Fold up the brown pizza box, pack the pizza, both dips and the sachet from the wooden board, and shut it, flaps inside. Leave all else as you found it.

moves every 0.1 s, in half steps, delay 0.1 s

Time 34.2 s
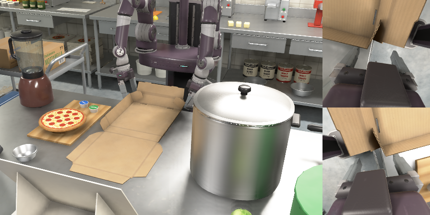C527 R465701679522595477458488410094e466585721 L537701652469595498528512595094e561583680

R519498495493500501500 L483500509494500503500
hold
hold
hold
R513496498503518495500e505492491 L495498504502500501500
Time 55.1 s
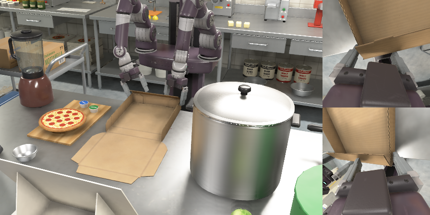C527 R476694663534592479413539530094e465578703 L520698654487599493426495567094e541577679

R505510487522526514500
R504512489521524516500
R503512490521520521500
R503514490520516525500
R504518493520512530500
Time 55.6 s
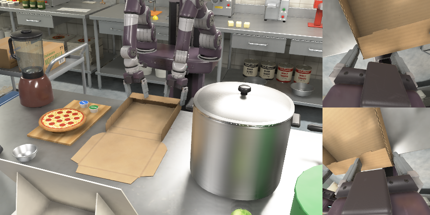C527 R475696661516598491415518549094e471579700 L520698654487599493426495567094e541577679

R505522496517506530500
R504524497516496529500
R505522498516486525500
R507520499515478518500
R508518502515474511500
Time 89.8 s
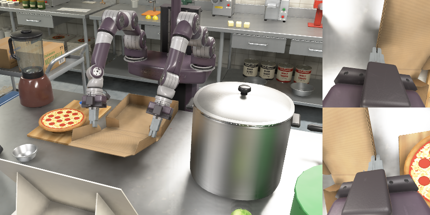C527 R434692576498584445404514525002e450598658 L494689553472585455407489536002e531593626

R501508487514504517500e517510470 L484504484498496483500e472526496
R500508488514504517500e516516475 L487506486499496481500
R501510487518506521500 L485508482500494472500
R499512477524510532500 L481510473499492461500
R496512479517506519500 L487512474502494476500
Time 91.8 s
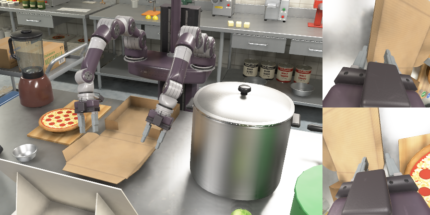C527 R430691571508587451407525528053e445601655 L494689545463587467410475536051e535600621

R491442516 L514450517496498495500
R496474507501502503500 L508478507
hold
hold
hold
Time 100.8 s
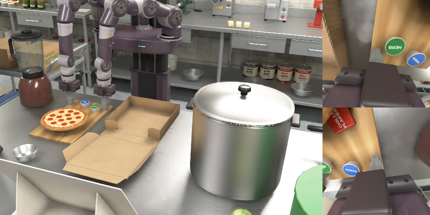C527 R390705658500600499406500535000e397580673 L435705646499600500406499535000e453582659

R523504533 L523504533
R523504533 L524504532501500498500
R515504522 L516504520
hold
hold
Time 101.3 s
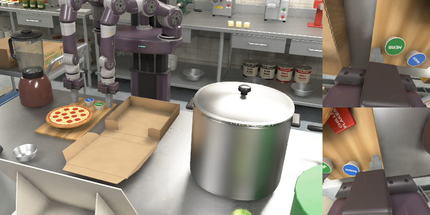C527 R394705663500600499406500535000e398579674 L439705652500600500406500535000e452580661

R503462504501498498500 L503464502500502500500
R502422497500494500540e513432530 L502426492499508502540
R494420469495478497540e510438531 L494422465497522505540
R490442444491460495540e504466518 L489444439496538507540
R482460421490448494540e498490508 L482462414495552509540e519488483
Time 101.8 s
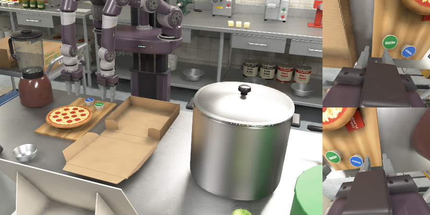C527 R393693660501600497403502524046e400569678 L438693647497600499411498546053e456571662

R480472413490442494540 L479474403496558511539e532496459
R479476410488440493519 L480476401495560513500
R480478418485440494500 L479478406492562514500
R476482432485440494500 L483484420492562514500
R471490445485440494500 L487490433492560514500
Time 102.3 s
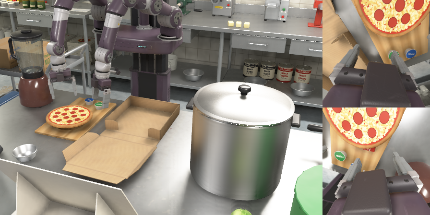C527 R388686637510599490405507470094e398570678 L432686622485599499448493585094e465570651

R468498455485440494500 L488498443492560514500
R467502461485438494500 L487502449492562514500
R467504465485438494500 L489504450492562514500
R466504467485440494500 L491504451493560512500
R466504467485440494500 L491504454495560513500
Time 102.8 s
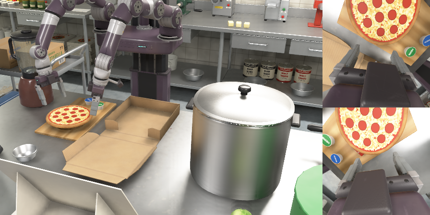C527 R378686624525596487441505419094e389582675 L428686606473596506509496600094e471581641

R468504471485444494500 L491504458495556513500
R482502483490466497500 L497502473495534509500
R494500494496488500500 L502500492497512505500
L503496502
hold
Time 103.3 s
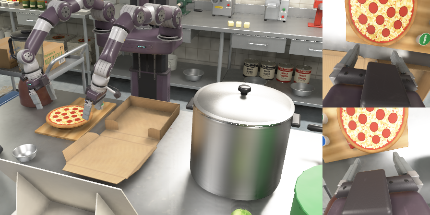C527 R373687620531594489465500406094e385590673 L427687600469594512535500594094e473588638

hold
hold
R503498499
R504498500
hold
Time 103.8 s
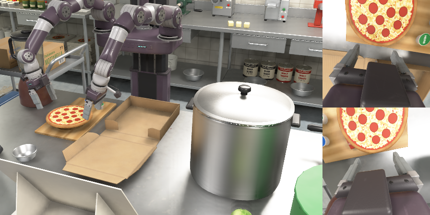C527 R373687620531595489465500406094e385590673 L426687600469594512535500594094e473588638

hold
hold
hold
R504528497 L500528500
R506558494 L497554501
R508562493 L495558502
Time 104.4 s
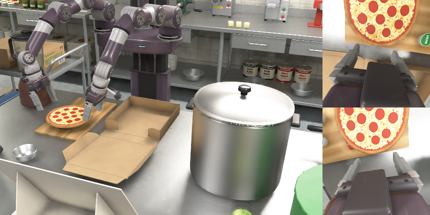C527 R374691619531595489465500406094e385592673 L426691600469594512535500594094e473590637

R510548494 L492544502
R514534496 L490532506
R514524499 L491524509
R512512500 L493514508
R507504499
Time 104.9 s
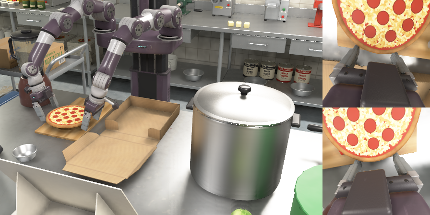C527 R376702618531594489465500406094e386604671 L423701600469594512535500594094e471602638

R505498498 L499498502
R504498500 L499498502
hold
R505498503 L501498503
R506498501 L500498504
L498498503
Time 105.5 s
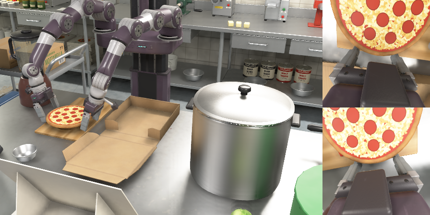C527 R377703617530595489465500406094e386604670 L423702600469594512535500594094e470602638

L498498503500500500500
R506498501
R507498499 L498498503
hold
R507496499 L498496503
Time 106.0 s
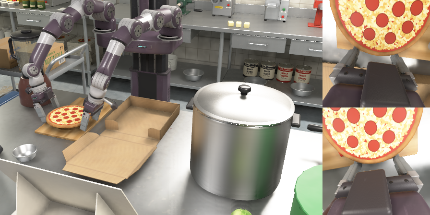C527 R377703617530595489465500406094e386604670 L422702601470595512536500593094e470603638

R506494501 L498492503
R506488501 L498488503
R506484501 L498484503
R508478502 L498478503
R509472500 L498472503
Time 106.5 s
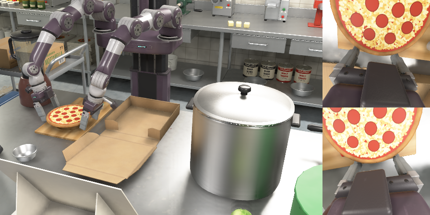C527 R377700617530595489465500406094e387601670 L422700601470595512536500593094e470600638

R507468499 L498466503
R507466499 L498464503
R506464501 L498464503
R506466501 L498466503
R506478501 L498478503
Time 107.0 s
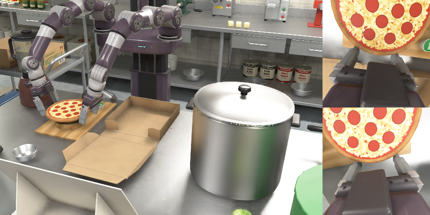C527 R377693617530595489465500406094e387595671 L422692601470595512535500594094e470594639

hold
L499496502
hold
hold
hold
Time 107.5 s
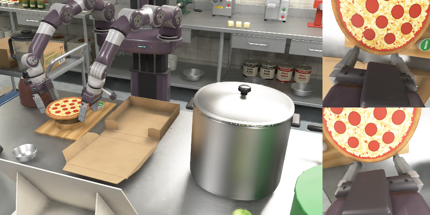C527 R378691617530595489465500406094e387593671 L422690601470595512536500593094e470592639

R515490502 L510490503
R524486502 L519486504
R537488503499500497500 L531488506
R546494503 L541492505501500503500
R558496503499500497500 L552494506502500505500
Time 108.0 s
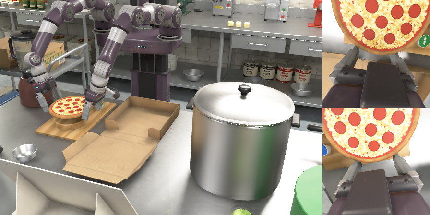C527 R383690617531594488465500406094e389591671 L426689602469594512536500593094e472589638

R569496504497500496500 L561496506
R581496507498500495500 L573498509503498504500
R588498506498500495500 L582498509503498504500
R593498506 L586498509
R593496506499500497500 L586496509501500503500
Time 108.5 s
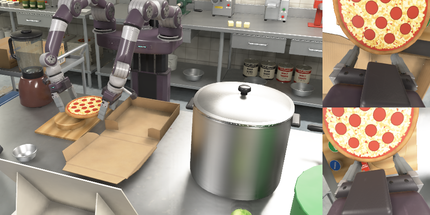C527 R402690618534593487464500407094e398586670 L445689603466593513535500593094e482582635

R592496508 L584496510
R590496507499498497500 L584498510
R590496507 L585498508
R590498507 L584498510
R592498508 L584498510
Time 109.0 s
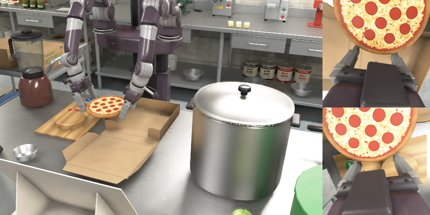C527 R425689619534593487464500407094e411581669 L468688604465593513536501593094e496577633

R590496507 L584498510
R590496507 L584498510
R588498506 L582498509
R581498507 L573498509
R570496505 L563498510
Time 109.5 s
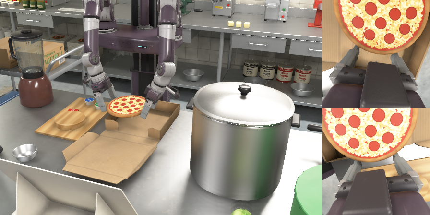C527 R448690621534593487464500407094e425580669 L490689605465593513536501593094e511574631

R557496504 L552498509
R548496504 L542498507
R537496504 L531498506
R526496503 L520498505
R513496501 L509498505
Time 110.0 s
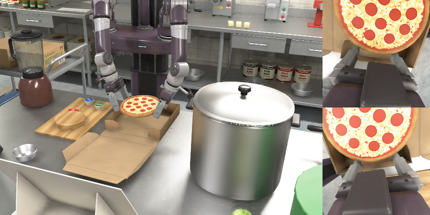C527 R461690622534593487464500407094e434580670 L503689606465593513536501593094e521574632

hold
L498496503502500501500
hold
L498496503500500500500
hold
hold
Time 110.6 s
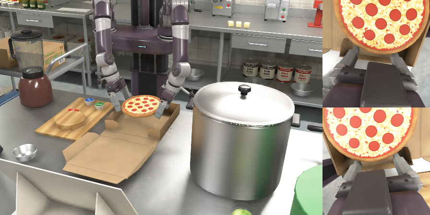C527 R462690622535593487465500406094e435580670 L504689606465593513535500594094e522574632

R496508491 L495510497
R494520485 L493522492500498500500
R495530488500498500500 L494532494
R498534495e500530484 L496536500
R499536502499500502500 L497538505498500499500
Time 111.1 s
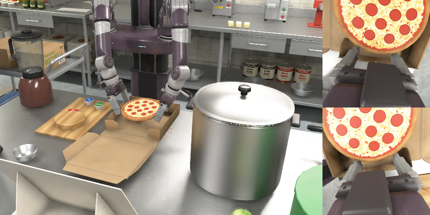C527 R461695619535593488466501406094e435586667 L503694604465593513534499594094e521581630

R498534503501500503500 L499536506497500496500
R498530503502500508500 L500530504496500491500
R499524502502500513500 L498524503495502488500
R499518502504502514500 L498518503493502487500
R499514502505500512500 L497514505495500488500
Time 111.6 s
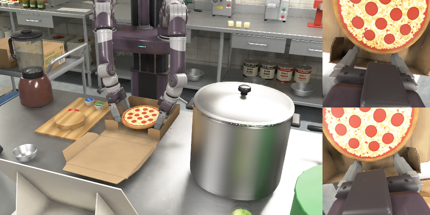C527 R461703620529595490466500406094e437591665 L504702604471595511534500594094e519585628

R499510502502500508500 L497510505498500492500
R500506500500500504500 L498506503498500495500
R497500501499500502500 L498502503
L500498504498500499500
R496496503500500500500 L501498503
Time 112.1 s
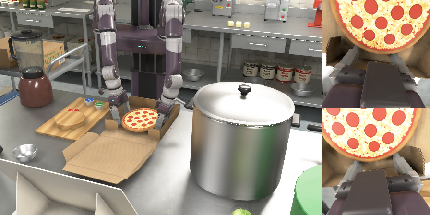C527 R461706620522597492466500406094e440593663 L504705604478597508534500594094e517586628

R496498503501500503500 L502498501499500497500
R495498504 L502498501
R495498504 L502496501
R495498504500500500500
R495498504501500503500 L503498504499500497500
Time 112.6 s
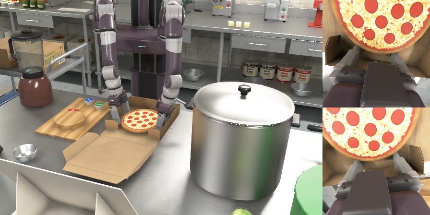C527 R460706620520598493466500406094e440592663 L505706604480598508534500594094e517586628

R495498504504500509500 L503498502496500491500
R495498504506500515500 L503498502494500485500
R494500503506500517500 L503498499494502483500
R494500503506500517500 L503500499492502482500
R494500503506500517500 L504500500494500483500
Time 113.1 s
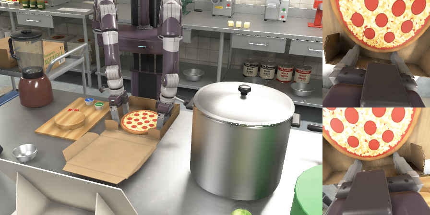C527 R459706621511599497466501406094e443593662 L506706604489599504534500594094e513585628

R491494504505500516500 L504494500494500485500
R493468505 L502466501
R496438503 L502436501
R498422503 L501422503
R498426503 L500426504501500498500
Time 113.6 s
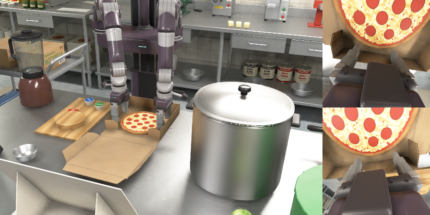C527 R457698621500600500466500406094e445585664 L508698603499600500534500594094e510574631

R498452503 L499452502
hold
R499498502
hold
hold
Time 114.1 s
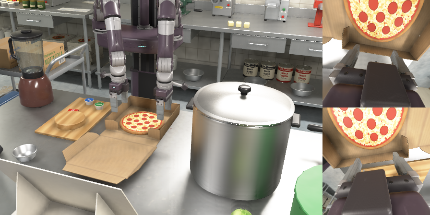C527 R457690621500600500466500406094e444580665 L508690603500600500534500594094e510570633

hold
R497498505 L497496505
R496498507 L497496505
L498496503
hold
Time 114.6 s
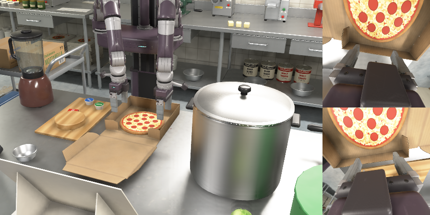C527 R457690622500600500466500406094e444580665 L508690604500600500534500594094e510570633

hold
R478478522498528499476 L517492519496476503460
R455464544495554497500 L537486537495450504460
R446468552493564496500 L545482546494440506460
R445484554493564496500 L545482546495440504460
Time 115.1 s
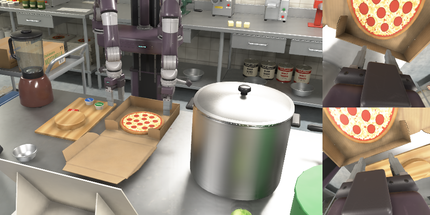C527 R451686627502600497444499417070e441573668 L513688608498600498512502599046e513567635

R444494551493564496500 L546484544497440505460
R445498549495564497500 L547486543497440505483e542480519
R445498549495564497500 L546486544495440504500e539482524
R444500551493564496500 L547484547495440504500
R446506552493564496500e468488505 L546486549497440505500
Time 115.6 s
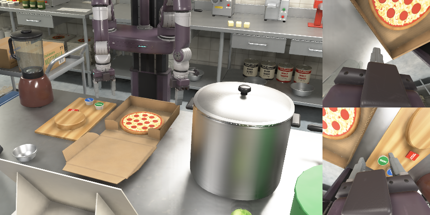C527 R435685641502599489405498469070e431564675 L526684620495599490452506588000e526560644

R448508549496560495500 L544484548497440505500
R466508532497536496500 L545486546497438505500
R487502511498512499500 L546486544497438505500
L546486544497440505500
L546486544497440505500
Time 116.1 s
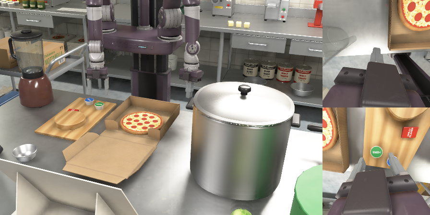C527 R428686647500599486400500498070e427563675 L538680630496599485415505553000e533558657

L545486543495440504500
L545484543495438504500
R498498503500500500500 L545484546497438505500
L543486542498444503500
L527490525499464502500
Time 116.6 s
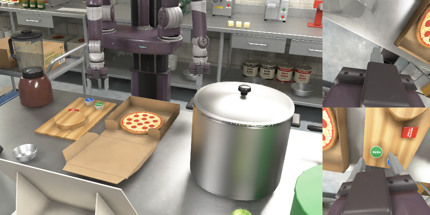C527 R428686648500599486400500498070e427563675 L551677641500598479400500500000e537555671

hold
L499498502
hold
hold
hold
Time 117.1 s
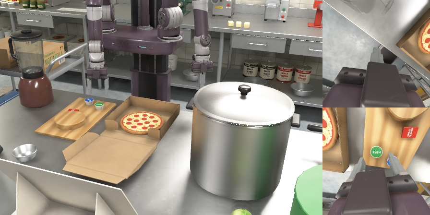C527 R428686647500599486400500498070e427563675 L553676643502598480401500489000e539554673

R497500501 L499498502
hold
hold
hold
R498538499 L499498502
R497576496e500568454
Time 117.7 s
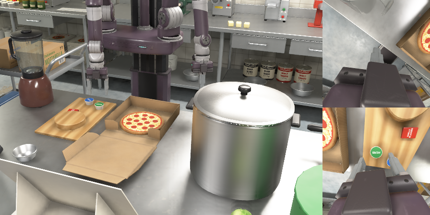C527 R428687647500599486400500498070e427563675 L553676643502598480401500489000e539554673

R499582497
R500564500
R499536502
hold
hold
